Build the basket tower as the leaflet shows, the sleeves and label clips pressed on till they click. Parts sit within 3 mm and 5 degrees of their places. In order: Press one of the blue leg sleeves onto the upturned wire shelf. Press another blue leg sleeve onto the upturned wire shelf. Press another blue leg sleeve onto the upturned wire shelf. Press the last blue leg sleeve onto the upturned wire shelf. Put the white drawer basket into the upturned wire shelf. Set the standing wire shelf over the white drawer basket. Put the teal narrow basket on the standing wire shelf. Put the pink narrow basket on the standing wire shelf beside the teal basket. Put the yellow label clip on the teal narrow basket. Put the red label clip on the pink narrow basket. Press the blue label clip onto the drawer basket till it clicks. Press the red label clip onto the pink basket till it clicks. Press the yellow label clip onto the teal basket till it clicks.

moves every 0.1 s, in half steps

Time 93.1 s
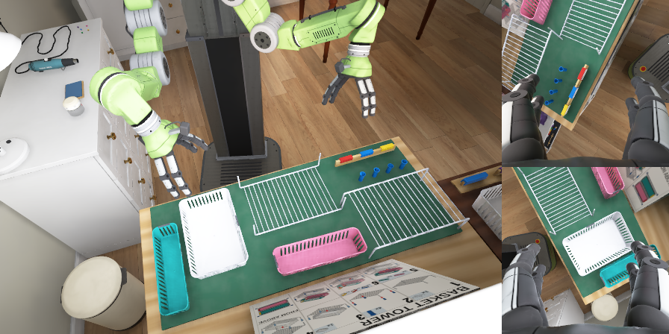C554 R451651361539591488482495402126t518426647i518574647m482574647r482426647e417630436 L563665424489590457436527572126t518574647i518426647m482426647r482574647e504635483

R500498502 L500498502
R487500493495500505500
R469502481487502512500
R444504465478504524500
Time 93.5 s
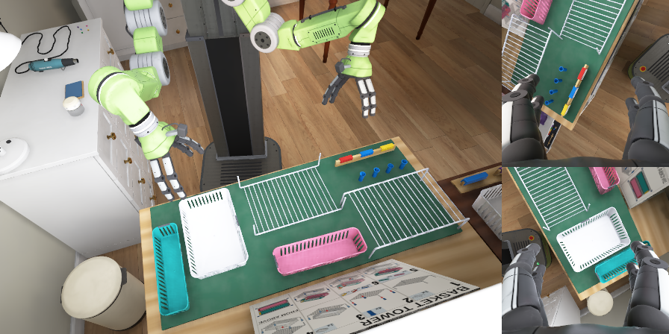C554 R446652358534593483482488402126t518426647i518574647m482574647r482426647e417630436 L563665424489590457436527572126t518574647i518426647m482426647r482574647e504634483

R421502448472504537500
R399494435465504548500
R383482428460504555500
R374466430459504559500
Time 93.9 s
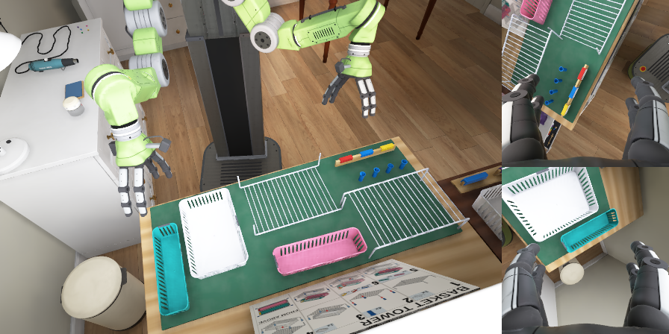C554 R424650343501591459489459409126t518426647i518574647m482574647r482426647e416631436 L563665424489590457436527572126t518574647i518426647m482426647r482574647e504634483

R373450434460504563500
R377436443461502565500
R382420450463500568500
R390406460467500569500
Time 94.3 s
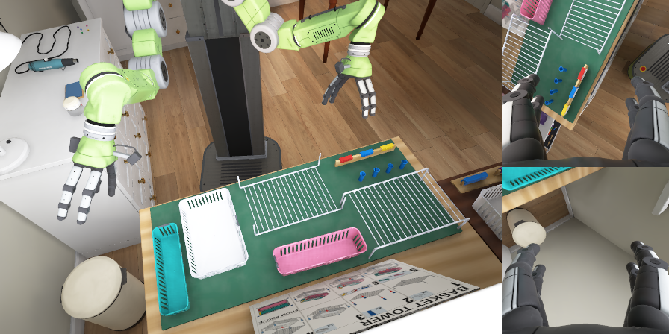C554 R398636331464569438513438423126t518426647i518574647m482574647r482426647e415632436 L563665424489590457436527572126t518574647i518426647m482426647r482574647e504634483

R399394466468502571500
R411384475470500571500
R426378482472500572500
R443374490476500573500
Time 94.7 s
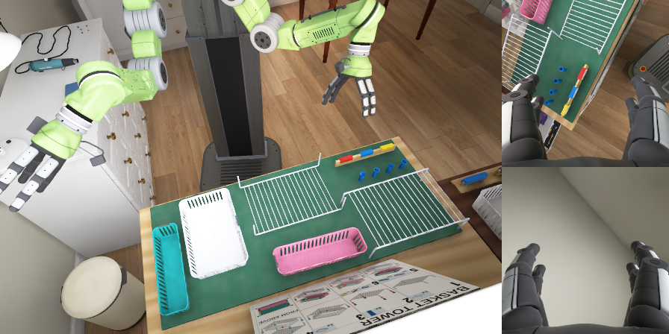C554 R380611325438531428545438435126t518426647i518574647m482574647r482426647e415633435 L563665424489590457436527572126t518574647i518426647m482426647r482574647e504634483

R458372497480498575500
R473370502482498576500
R489372504484498576500
R507378508486500575500
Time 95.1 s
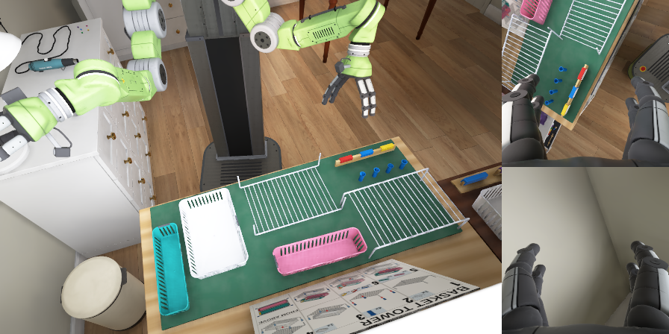C554 R375584325434488426573463442126t518426647i518574647m482574647r482426647e414634435 L563665424489590457436527572126t518574647i518426647m482426647r482574647e504634483

R521386509490500576500
R535394510492500576500 L500500502
R545402510494498576500
R558416506498498577500
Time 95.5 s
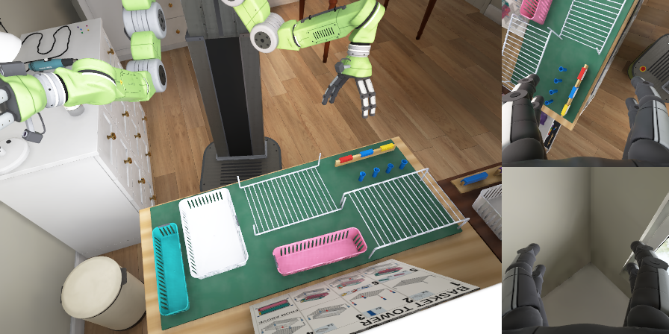C554 R384562326451454426582503443126t518426647i518574647m482574647r482426647e413634435 L563665424489590457436527572126t518574647i518426647m482426647r482574647e504634483

R569430505500496576500
R584446500502492576500
R595462498504488575500
R603482496504484575500
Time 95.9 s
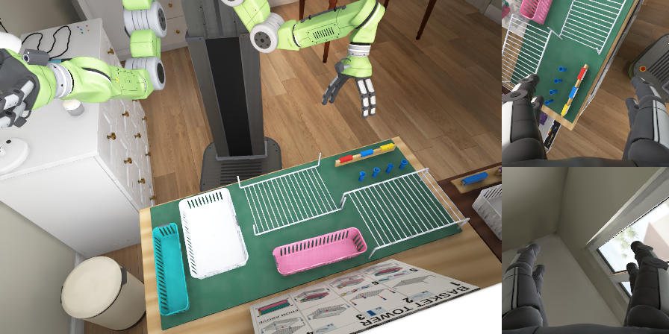C554 R402552325484438423572546448126t518426647i518574647m482574647r482426647e412633437 L563665424489590457436527572126t518574647i518426647m482426647r482574647e504634483

R607498496507480573500
R607516498509480573500e492462527 Le500502500
R602530503511480574500
R589550503513484574500
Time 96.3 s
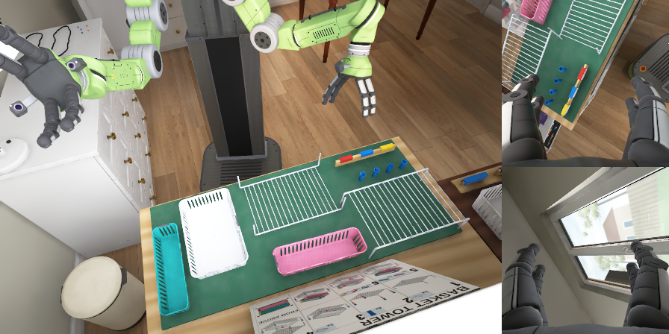C554 R425556324525446420544580460126t518426647i518574647m482574647r482426647e411627442 L563665424489590457436527572126t518574647i518426647m482426647r482574647e504635483

R576566500513490574500
R560578499513494574500
R545588499515494575500
R531598500517496573500
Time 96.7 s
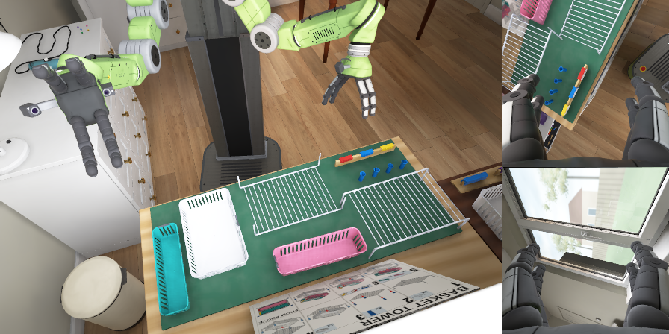C554 R438574323550475417498595470126t518426647i518574647m482574647r482426647e410624444 L563665424489590457436527572126t518574647i518426647m482426647r482574647e504635483

R516604503519498574500
R499610506521500572500
R486612509523500573500
R470614514526500571500
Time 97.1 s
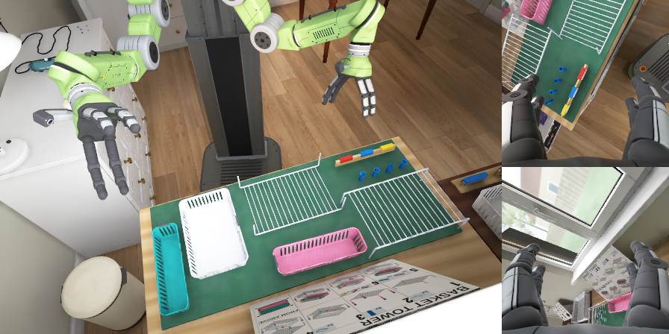C554 R437598324553515416450585484126t518426647i518574647m482574647r482426647e409622446 L563665424489590457436527572126t518574647i518426647m482426647r482574647e504635483

R455614521528500569500
R439610528530500568500
R425606533532502568500
R413596541535502567500
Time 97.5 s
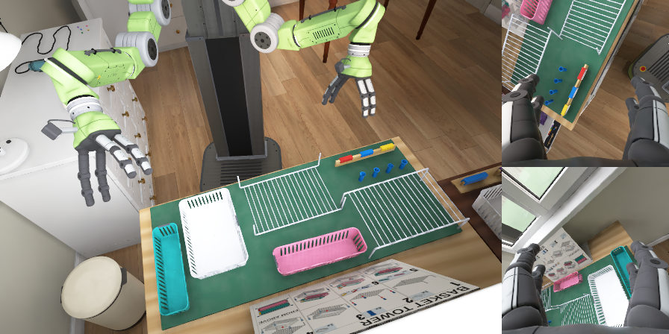C554 R423622330535554424415553500126t518426647i518574647m482574647r482426647e409620448 L563665424489590457436527572126t518574647i518426647m482426647r482574647e504635483

R403588551537504565500
R400572556536504561500
R404558557535504555500
R420540550529504545500e498500498
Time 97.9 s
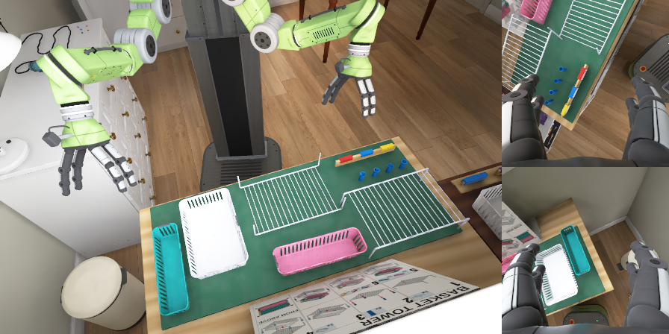C554 R402638342505580440401513510126t518426647i518574647m482574647r482426647e408618449 L563665424489590457436527572126t518574647i518426647m482426647r482574647e504635483

R438526540523504534500e499504496
R464530525514502519500
R485548511507502508500
R499550506
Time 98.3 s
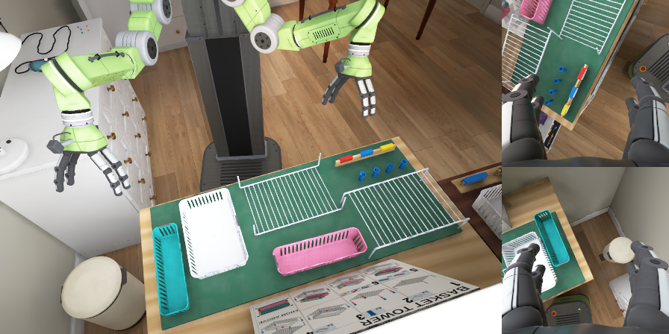C554 R395646347494585448401500512126t518426647i518574647m482574647r482426647e408620450 L563665424489590457436527572126t518574647i518426647m482426647r482574647e505635483

R502524502
hold
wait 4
R502496502
hold
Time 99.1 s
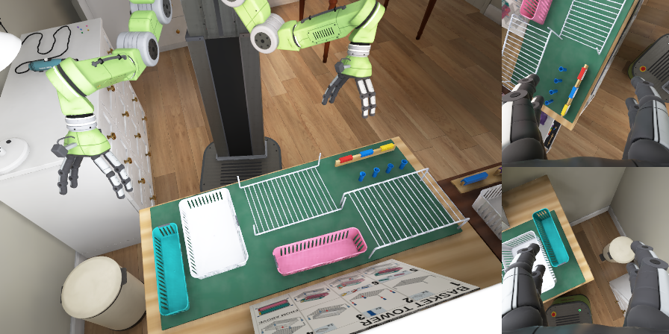C554 R395648346494585447401500513126t518426647i518574647m482574647r482426647e408622451 L563665424489590457436527572126t518574647i518426647m482426647r482574647e505635483

hold
hold
B500500502
B499501511
B498501528
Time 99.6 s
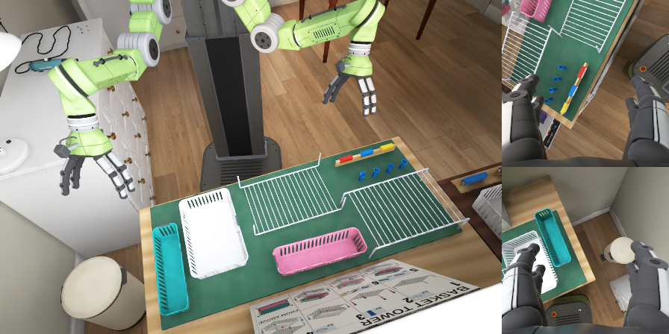C554 R398648345495585447401501511126t518426647i518574647m482574647r482426647e409621451 L564665426490590457435527571126t518574647i518426647m482426647r482574647e505635483

B497502546
B497503559
B497503564
B497503563
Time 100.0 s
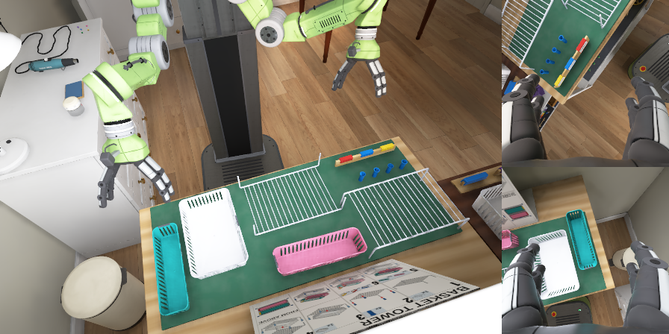C554 R426647339504585447400500494126t518426647i518574647m482574647r482426647e418621444 L576665446497590456424527559126t518574647i518426647m482426647r482574647e508635491

B497502554
B497502539
B498501520
hold
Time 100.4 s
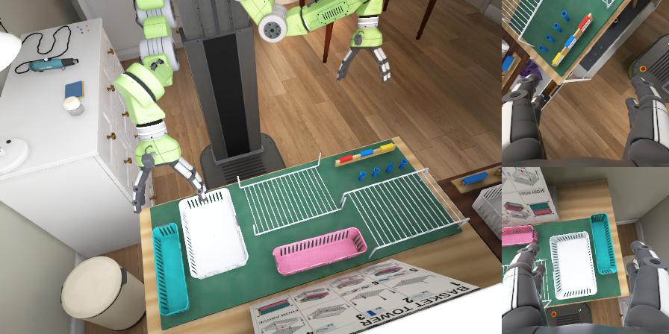C554 R443647337508585448401500484126t518426647i518574647m482574647r482426647e426621441 L582665459501590456418527551126t518574647i518426647m482426647r482574647e509635498

hold
hold
hold
hold
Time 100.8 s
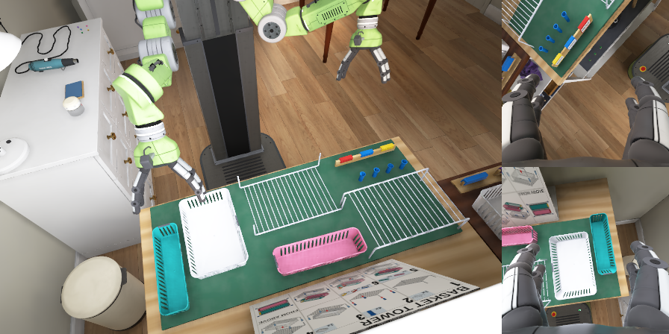C554 R442648337509585448401500484126t518426647i518574647m482574647r482426647e426621441 L581665458501590456419527552126t518574647i518426647m482426647r482574647e509635498

hold
hold
hold
hold
R500502502 L500502502
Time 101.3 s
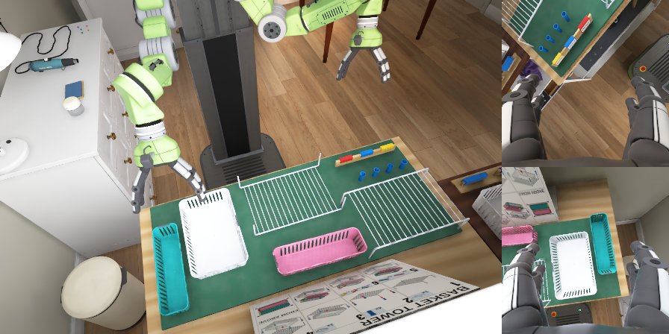C554 R442647337509585448401500484126t518426647i518574647m482574647r482426647e426621441 L581665458501590456419527552126t518574647i518426647m482426647r482574647e509635498

R500512502e500512500 L500512502e500514500
R500526502e500528500 L500526502e500528500
R500536502e500538498 L500536502e500538500
R500530502e500534498 L500532502e500534500
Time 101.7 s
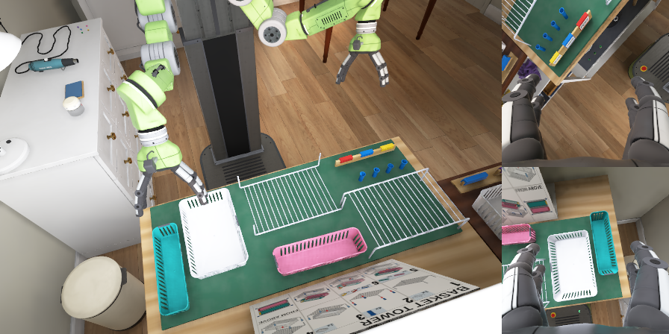C554 R443653337509585448401500484126t518426647i518574647m482574647r482426647e426626441 L581670458501590456419527552126t518574647i518426647m482426647r482574647e509640498

R500518502e500520500 L498518502e500520500
R498504502
hold
L500500502
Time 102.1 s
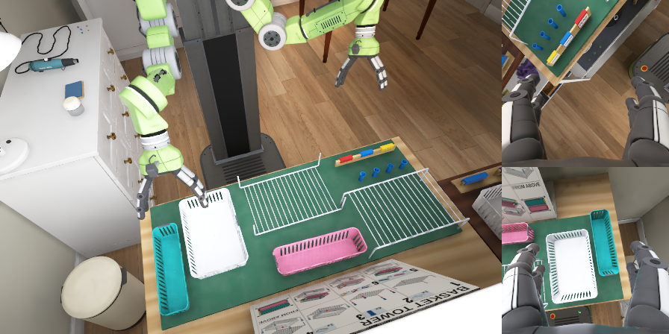C554 R442655337509585448401500484126t518426647i518574647m482574647r482426647e426629441 L581672458501590456419527552126t518574647i518426647m482426647r482574647e509642498

hold
hold
hold
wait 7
L501502488500494502500t500499500i500501500m500501500r500499500
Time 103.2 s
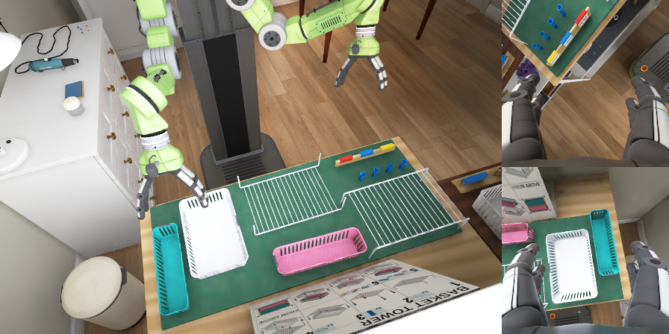C554 R442655337509585448401500484126t518426647i518574647m482574647r482426647e426629441 L581672458501590456419527552126t518574647i518426647m482426647r482574647e509642498

L502506474502488502500t500493500i500507500m500507500r500493500
L503512458501484504500t500488500i500512500m500512500r500488500
L505514450501480504500t500489500i500511500m500511500r500489500
L506516444501476506500t500491500i500511500m500511500r500489500
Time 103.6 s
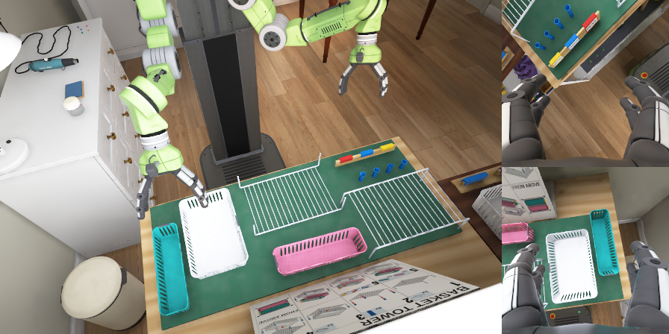C554 R442655337509585448401500484126t518426647i518574647m482574647r482426647e426629441 L582675450503590457413523543109t518563647i518437647m482437647r482563647e511644499

L506516442501476506500t500494500i500511500m500511500r500489500
L505516440501476506500t500495500i500511500m500511500r500489500
L505516440501476504500t500495500i500511500m500511500r500489500
L505516440501474504500t500493500i500511500m500511500r500489500
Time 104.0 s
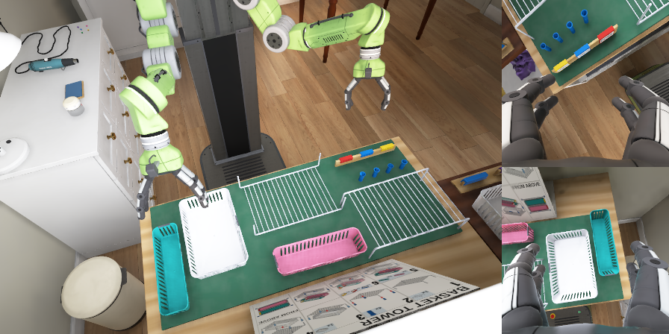C554 R442655337509585448401500484126t518426647i518574647m482574647r482426647e426629441 L584678437507591460405519527089t518555647i518450647m482450647r482550647e515645497

L505516440501474506500t500492500i500511500m500511500r500489500
L505514440499476506500t500492500i500512500m500512500r500488500
L504514442499476504500t500492500i500512500m500512500r500488500
L503512439499474504500t500491500i500512500m500512500r500488500
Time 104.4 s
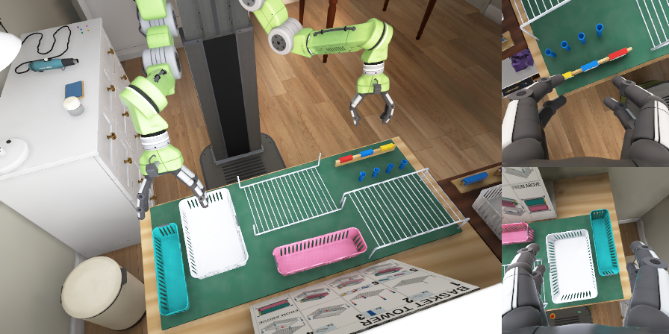C554 R442655337509585448401500484126t518426647i518574647m482574647r482426647e426629441 L585682424510592462401514509065t518545647i518464647m482464647r482536647e520645494

L501510439499474506500t500491500i500512500m500512500r500488500
L499508438499474506500t500489500i500512500m500512500r500488500e523504470
L497508438499476504500t500488500i500506500m500506500r500494500e521504470
L495506438497476503500t500487500i500505500m500505500r500495500e519500467
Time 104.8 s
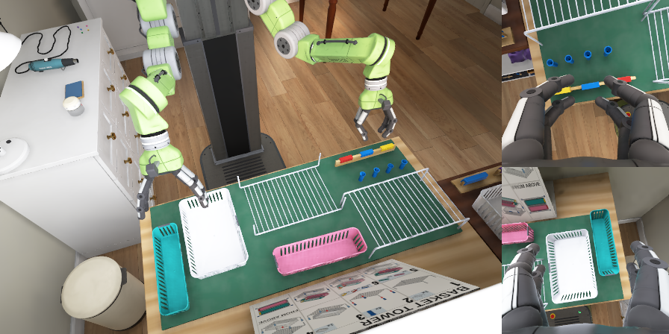C554 R442655337509585448401500484126t518426647i518574647m482574647r482426647e426629441 L585685411513592464401511491039t518532647i518477647m482477647r482523647e525646487

L493502437497474503500t500494499i500502499m500502499r500498499e517494467
L491504439497472503500t500491497i500517495m500517495r500483495e516494465
L486506442497472505500t500497500i500501500m500501500r500499500e511494466
Re500498498 L480518451497470505500t500496500i500505499m500505499r500495499e504500472
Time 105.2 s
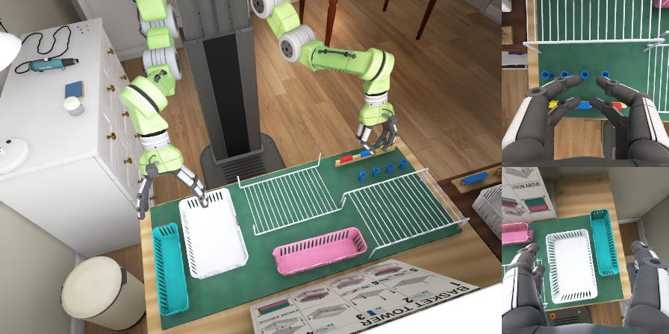C554 R442655337509585448401500484126t518426647i518574647m482574647r482426647e426629441 L583686398517592466404507471019t518521645i518486645m482486645r482514645e528644480

L475530462497468505500t500499501i500493502m500493502r500507502
L470542477497466505500
L470546489495468503500
L469548502495472503500
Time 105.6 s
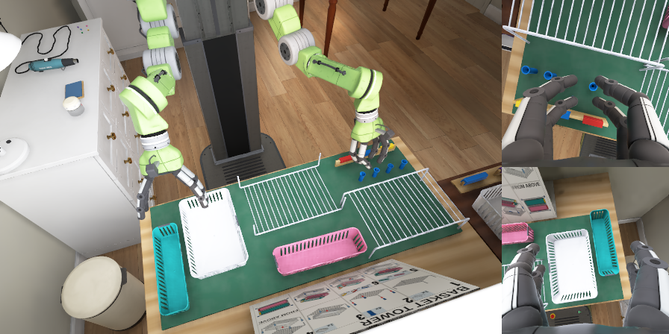C554 R442655337509585448401500484126t518426647i518574647m482574647r482426647e426629441 L578694392521593469414503450024t518520646i518480646m482480646r482520646e527646478

L472546508497476503500
L477536509497482503500
L484528507498488502500
L491514504498494500500
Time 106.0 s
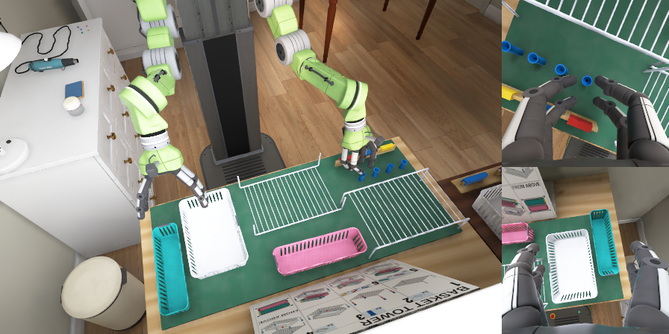C554 R442655337509585448401500484126t518426647i518574647m482574647r482426647e426629441 L573702393524592470422500438024t518520646i518480647m482480647r482520647e524648481

L497504503
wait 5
L500498502
hold
hold
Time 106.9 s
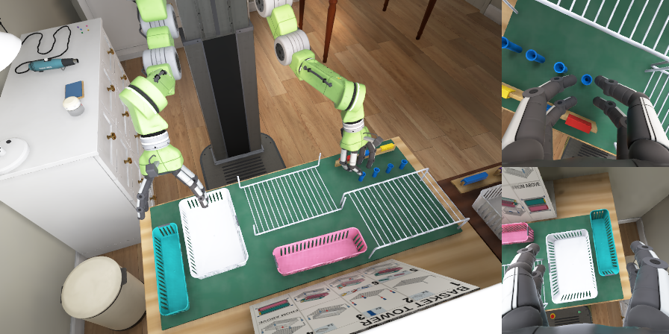C554 R442655337509585448401500484126t518426647i518574647m482574647r482426647e426629441 L573703393524592470422500437024t518520646i518480647m482480647r482520647e524648481

L498512502
L498524500500498502500
L498530500
L498526502500500500500
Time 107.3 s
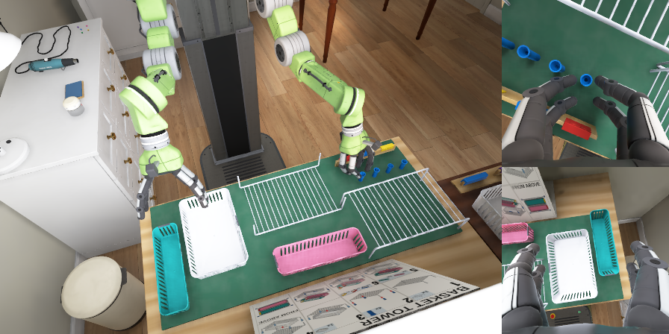C554 R442655337509585448401500484126t518426647i518574647m482574647r482426647e426629441 L573708393524593470423500437024t518520646i518480647m482480647r482520647e524649481

L498520502
L500512502t500498500i500503500m500503500r500497500
L500506502t500496500i500505500m500505500r500495500
Lt500496500
